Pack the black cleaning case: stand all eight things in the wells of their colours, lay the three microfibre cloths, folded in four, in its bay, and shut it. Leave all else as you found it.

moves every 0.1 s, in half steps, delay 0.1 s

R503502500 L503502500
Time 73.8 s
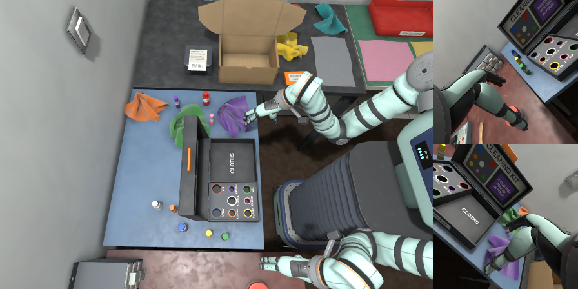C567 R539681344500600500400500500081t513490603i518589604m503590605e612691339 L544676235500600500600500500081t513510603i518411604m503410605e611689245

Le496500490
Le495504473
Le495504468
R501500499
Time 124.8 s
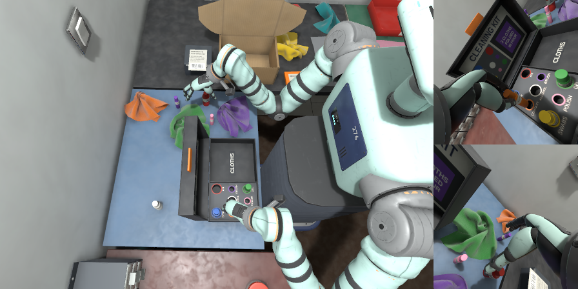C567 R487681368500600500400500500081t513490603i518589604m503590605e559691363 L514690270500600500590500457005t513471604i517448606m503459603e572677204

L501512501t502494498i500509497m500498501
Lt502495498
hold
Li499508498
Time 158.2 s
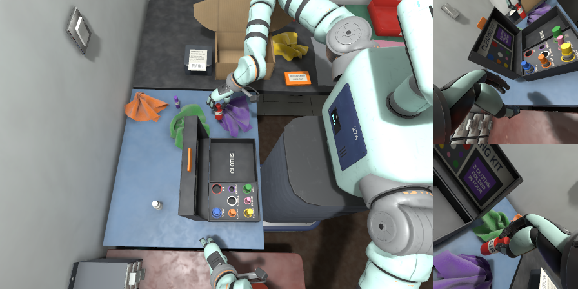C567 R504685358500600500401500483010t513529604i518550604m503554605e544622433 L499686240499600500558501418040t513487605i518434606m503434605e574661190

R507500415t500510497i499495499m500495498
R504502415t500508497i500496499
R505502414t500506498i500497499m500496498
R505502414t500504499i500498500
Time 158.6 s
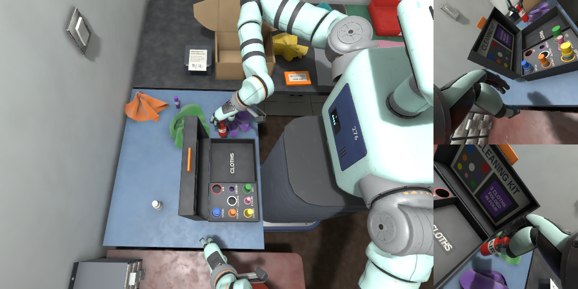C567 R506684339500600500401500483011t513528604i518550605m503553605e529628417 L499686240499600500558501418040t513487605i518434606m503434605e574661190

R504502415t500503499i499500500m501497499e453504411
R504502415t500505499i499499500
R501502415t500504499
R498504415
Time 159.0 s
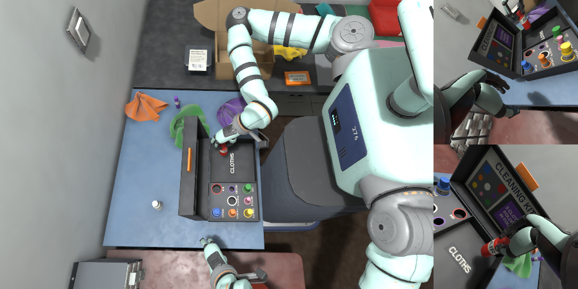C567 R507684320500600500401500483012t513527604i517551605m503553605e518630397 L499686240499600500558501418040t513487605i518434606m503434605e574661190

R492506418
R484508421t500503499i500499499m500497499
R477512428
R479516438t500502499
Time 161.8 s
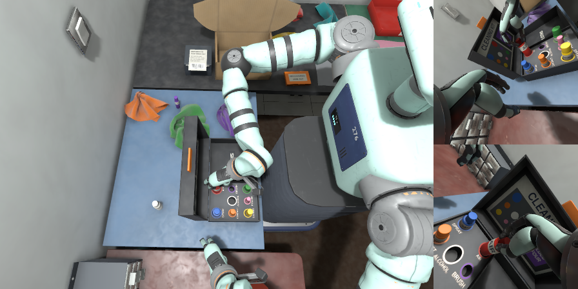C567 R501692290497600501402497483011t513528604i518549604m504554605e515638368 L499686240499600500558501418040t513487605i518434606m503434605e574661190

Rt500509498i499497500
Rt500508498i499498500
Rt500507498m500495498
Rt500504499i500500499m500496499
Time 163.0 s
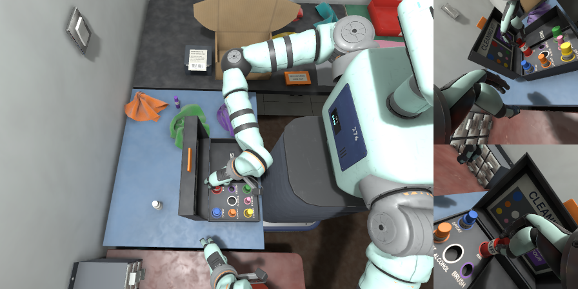C567 R501693291497600501402497483012t513527604i518550605m503553605e515638368 L499686240499600500558501418040t513487605i518434606m503434605e574661190

R501510501
R503510503t500506498i500498499
Ri500498499
R501504501t500504499i500499500
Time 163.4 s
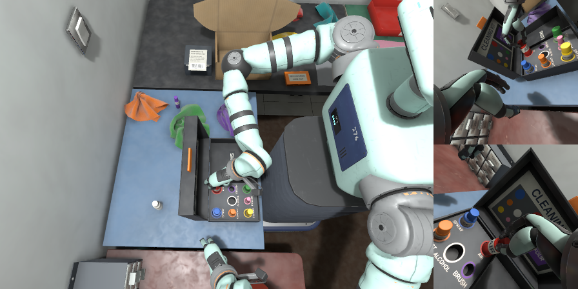C567 R501695291497600501402497483011t513528604i518549604m503553605e516640368 L499686240499600500558501418040t513487605i518434606m503434605e574661190

Rm501496498
Rt500506498
hold
Rt500505499m500496499
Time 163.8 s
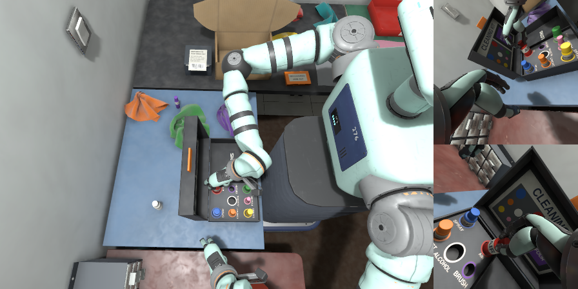C567 R501696291497600501402497483012t513527604i518550605m503553605e516640368 L499686240499600500558501418040t513487605i518434606m503434605e574661190

hold
R503502503
R503504503
R501508501t499503499i499500500m500497499
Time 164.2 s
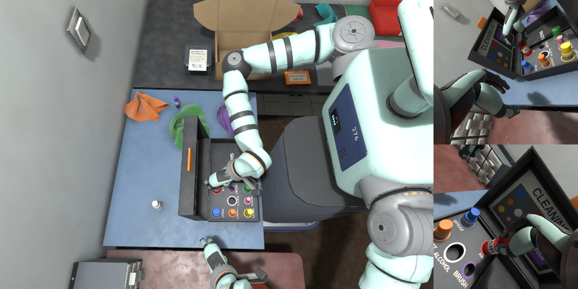C567 R501696291497600501402497483012t513527604i518550605m503553605e516640368 L499686240499600500558501418040t513487605i518434606m503434605e574661190

R501510501i500501500
R501512501
R501514501t500502499m501498499
R501512501
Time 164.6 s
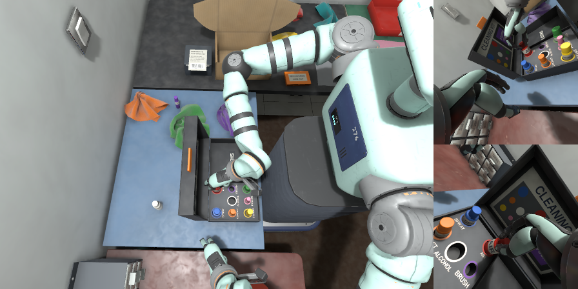C567 R501698291497600501402497483012t513527604i518550605m503553606e516641368 L499686240499600500558501418040t513487605i518434606m503434605e574661190

R504512501t500503499
R504510501t500505499i499498500m500497499
Rt500509498i499496499m500496498
R501504501t500510497i499495498m500495498
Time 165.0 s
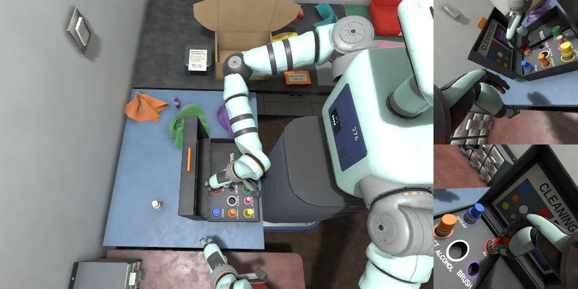C567 R501700291497600501402497483013t513527604i518551605m504553605e517643368 L499686240499600500558501418040t513487605i518434606m503434605e574661190

Rt500511497i500495498
Rt500510497
Rt500509497
Rt500507498i500497499m500496499
Rt500502500i500499500m500499500
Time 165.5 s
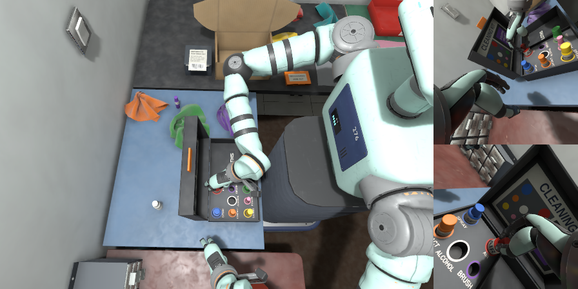C567 R501700291497600501402497483011t513528604i518550604m503553605e517643367 L499686240499600500558501418040t513487605i518434606m503434605e574661190

Rt500499500i500501500m500501500
Rt500499500i500502500m500502500
Rt500498500i500503500m500502500
Rt500497500i500503500m500503500
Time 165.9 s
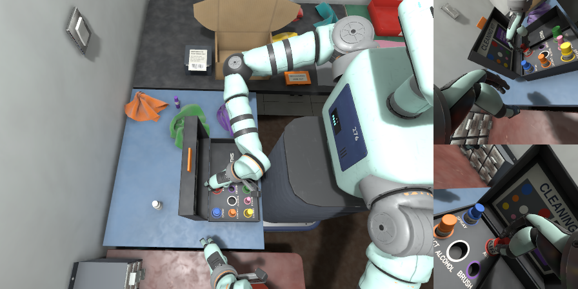C567 R501700291497600501402497483014t513526604i518551605m503554605e517643367 L499686240499600500558501418040t513487605i518434606m503434605e574661190

Rt500493500i500507500m500506500
Rt500489500i500509500m500510500
Rt500492500m500511500
Ri500505500m500505500
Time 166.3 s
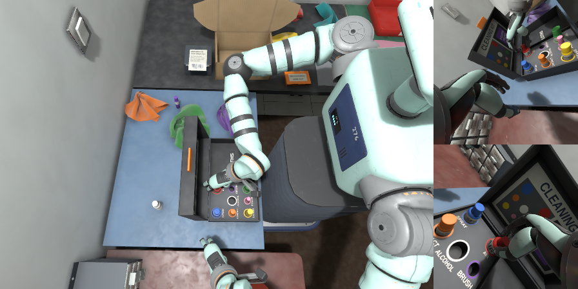C567 R501701291497600501402497483029t513519604i518559605m503561605e517643367 L499686240499600500558501418040t513487605i518434606m503434605e574661190

Rm500500501
Rm500497500
Rm500498500
Ri500501501
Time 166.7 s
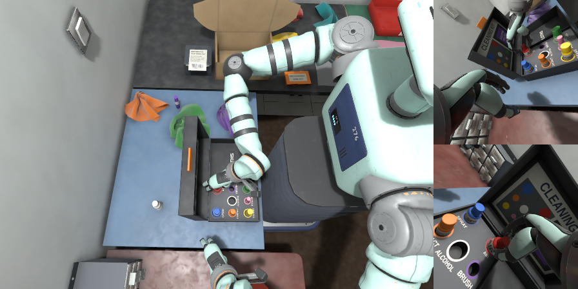C567 R501701291497600501402497483034t513516604i518562605m503563605e517643367 L499686240499600500558501418040t513487605i518434606m503434605e574661190

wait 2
R501496501
R503488503
R503476503
R504466507
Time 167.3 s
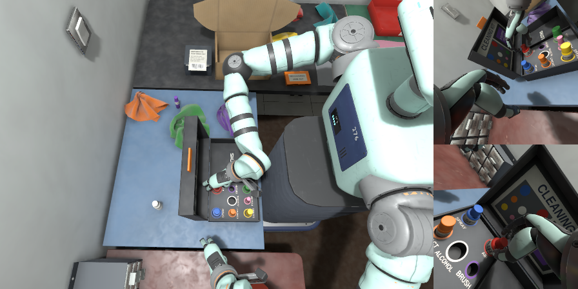C567 R501698291497600501402497483035t513516604i518563606m503563605e516642368 L499686240499600500558501418040t513487605i518434606m503434605e574661190

R509464525
R515468545500500497500e492468543
R520476566500500494500
R520482580500500494500
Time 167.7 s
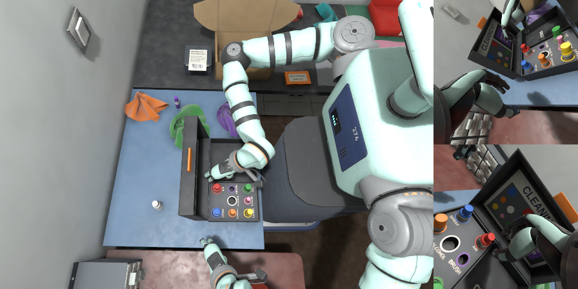C567 R503691297498600500402498483035t513516604i518563606m503563605e515637373 L499686240499600500558501418040t513487605i518434606m503434605e574661190

R513490587
R505496590
R501498592
R499500591
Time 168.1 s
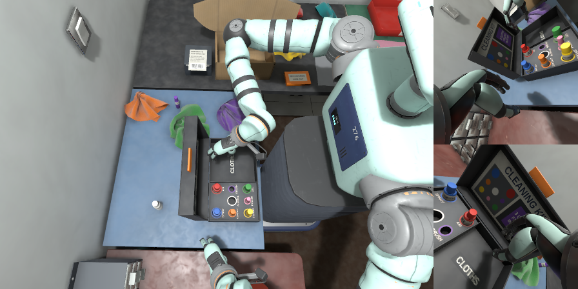C567 R505688314500600500402500483035t513516604i518563606m503563605e517633392 L499686240499600500558501418040t513487605i518434606m503434605e574661190

R499500591
R498500589
R496500591
R496500591
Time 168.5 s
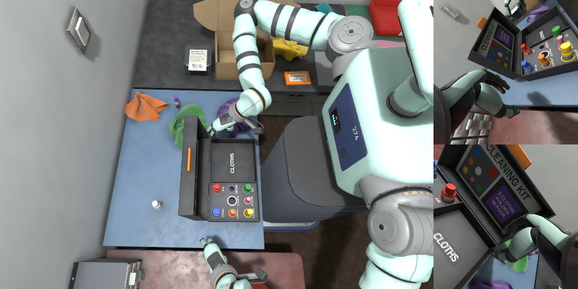C567 R504688336500600500402500483035t513516604i518563606m503563605e526631412 L499686240499600500558501418040t513487605i518434606m503434605e575661190

R492500586e558466569
R482502582500502500500
R462504574500506500500
R446504568500506500500
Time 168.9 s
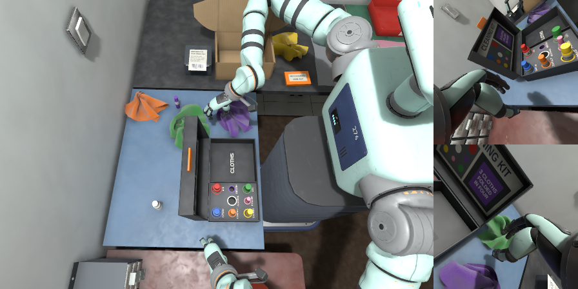C567 R501688355500600500401500484035t513516604i518563606m503563605e539625428 L499686240499600500558501418040t513487605i518434606m503434605e574661190

R441504565500506500500
R439504564500508500500
R439506561500508500500
R438506557500508500500
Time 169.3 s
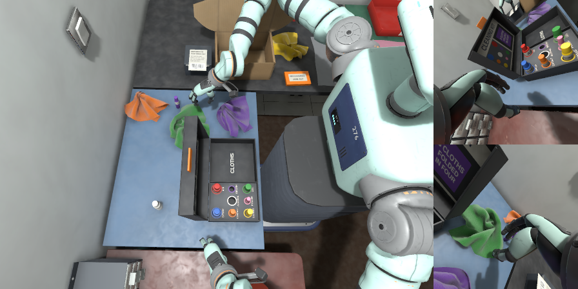C567 R487688369501600500401501489035t513516604i518563606m503563605e545621433 L499686240499600500558501418040t513487605i518434606m503434605e574661190

R430506544501510501500
R423510531501510501500
R421512524501510501500e467508474
R427512521500508503500e464508471
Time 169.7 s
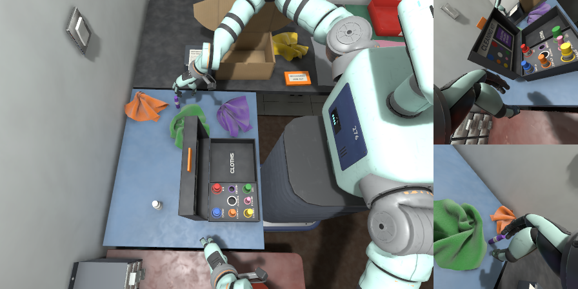C567 R470690379501600500400501496035t513516604i518563606m503563605e543622432 L499686240499600500558501418040t513487605i518434606m503434605e574661190

R449516515500506503500
R475520509
R490514502
R500512500501502501500
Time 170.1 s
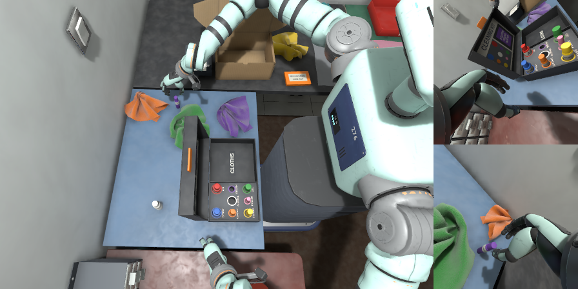C567 R460693381501600500400501499035t513516604i518563606m503563605e537624427 L499686240499600500558501418040t513487605i518434606m503434605e574661190

hold
hold
hold
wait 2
R501502499
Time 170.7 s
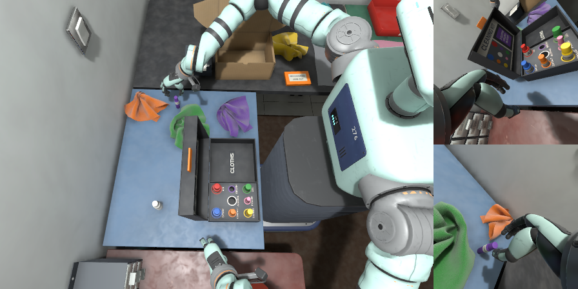C567 R460694381500600500400500500035t513516604i518563606m503563605e537625427 L499686240499600500558501418040t513487605i518434606m503434605e574661190

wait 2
R503500500
hold
R503502500
R503504500
R503508500
R503514500
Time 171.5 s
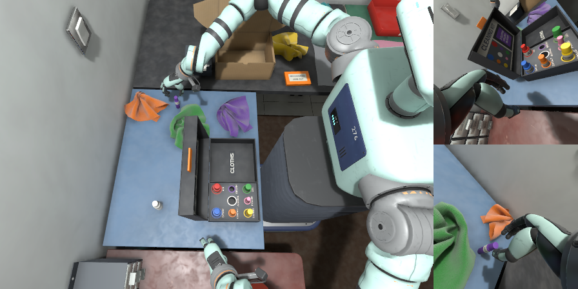C567 R460695381500600500400500500035t513516604i518563606m503563605e537625426 L499686240499600500558501418040t513487605i518434606m503434605e574661190

R503520500
R503524500
R504526501
R506526500
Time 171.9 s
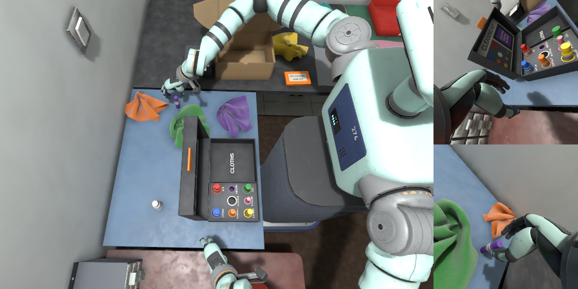C567 R460699381500600501400500500035t513516604i518563606m503563605e536628426 L499686240499600500558501418040t513487605i518434606m503434605e574661190

R504522498
R503514500
R503508500
R503506500
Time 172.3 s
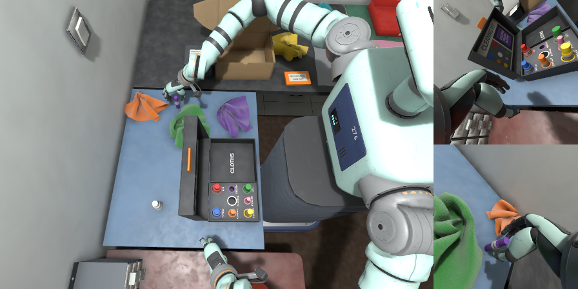C567 R460703381500600500400500500035t513516604i518563606m503563605e536630425 L499686240499600500558501418040t513487605i518434606m503434605e574661190

hold
R501500501
hold
hold
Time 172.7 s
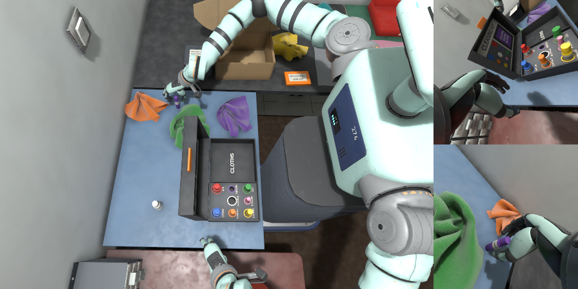C567 R460704381500600500400500500035t513516604i518563606m503563605e536631425 L499686240499600500558501418040t513487605i518434606m503434605e574661190

hold
Rt500505500i500494500m500495500
Rt500511500i500488500m500489500
Rt500511500i500488500m500488500
Rt500509500i500493499m500495500
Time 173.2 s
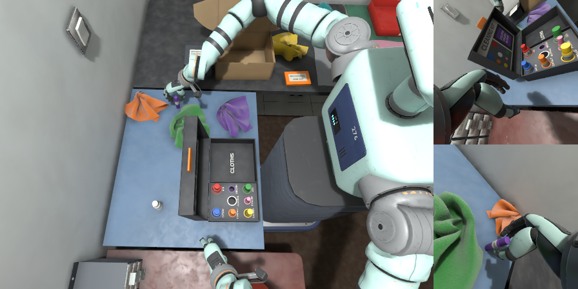C567 R460704381500600500400500500022t513522604i518556606m503557605e536631425 L499686240499600500558501418040t513487605i518434606m503434605e574661190

Rt500503500i500496499m500496500
Rt500502500i500499500
Rt500503499i499496499m500498499
Rt500507498i499493498m500498499
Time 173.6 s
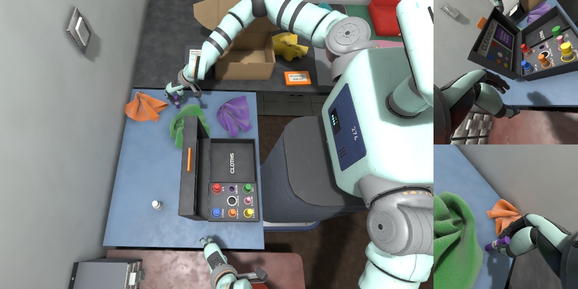C567 R460703381500600500400500500012t513527604i518551605m503551605e536631425 L499686240499600500558501418040t513487605i518434606m503434605e574661190

Rt500505498i500495498
Rt501505499i500494499m500498500
Rt501506499
Rt501507498i499494498m500497499
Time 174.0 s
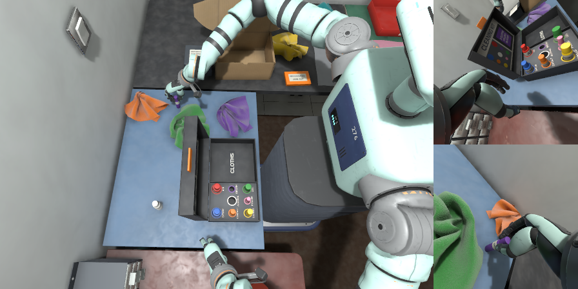C567 R460704381500600500400500500009t513528604i518549605m503550605e536631425 L499686240499600500558501418040t513487605i518434606m503434605e574661190

Rt501509497i499493498
R501498501t501506498i500495498m500498499
R503492500t501504499i500496499m500499500
R503480500
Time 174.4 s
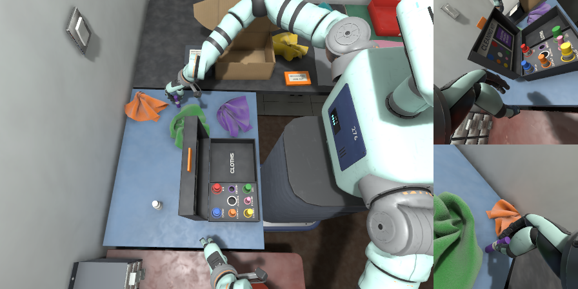C567 R460703381500600500400500500008t513528604i518549605m503549605e536631425 L499686240499600500558501418040t513487605i518434606m503434605e574661190

R503466500
R507456498t501504499i500497499
R516450498500498500500t501503499m501500500
R532452495499496499500t501502499i500498499
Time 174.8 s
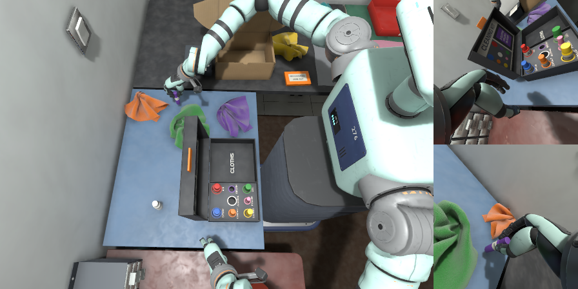C567 R461695381500600500400500500009t513528604i518548605m503549605e537627427 L499686240499600500558501418040t513487605i518434606m503434605e574661190

R555458492499494499500
R570466487500492500500t500504499i499497499m500499499
R577470486500490500500t501508498i499495498m500498499e537466527
R577478477499490499500t501513496i499492497m500497498e529468519
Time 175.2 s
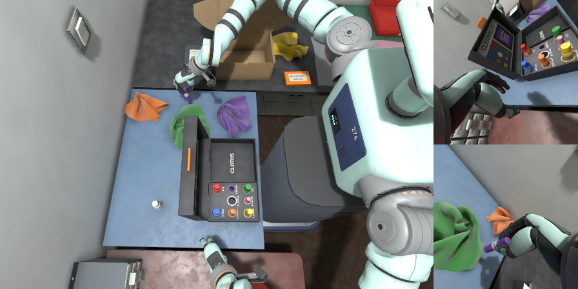C567 R474685379499600500400500495009t513527604i518549605m504549605e544620432 L499686240499600500558501418040t513487605i518434606m503434605e574661190

R571488463500492497500t502514495i499490496m500496498e516484510
R567496453500492497500m500495498
R565502446499494499500
R565506443500494500500i500490496
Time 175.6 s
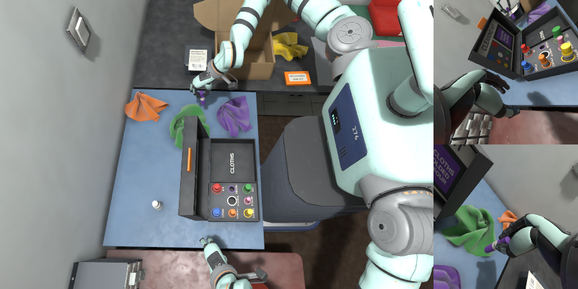C567 R489683370500600500401500489007t513529603i517548605m504549605e548616435 L499686240499600500558501418040t513487605i518434606m503434605e574661190

R564506442500492500500
R561506439500494497500t501512496
R554504438500496497500t501511497i499492497
R541506431t500510497m500496498
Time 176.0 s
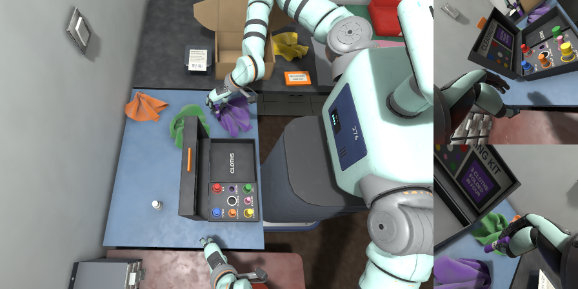C567 R501683359500600500401500485007t513529603i519548605m503549605e543620432 L499686240499600500558501418040t513487605i518434606m503434605e574661190

R527506423500502500500t500509498i499493498
R518506418500504500500t500508498i499494499e428520422
R514506416500504500500t501507498i499495499m500497499
R512506415500504500500t501505498i499497498m500498499
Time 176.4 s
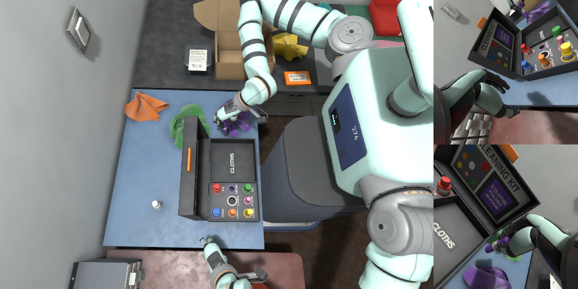C567 R508684340500600500401500486007t513528604i518547605m503549605e530626419 L499686240499600500558500418040t513487605i518434606m503434605e574661190

R514504416500504500500t501503499i500498499
R515504418500504500500t500501499m501499499
R515506418499504501500t500503499
R514506419499504501500t500506499i499496499
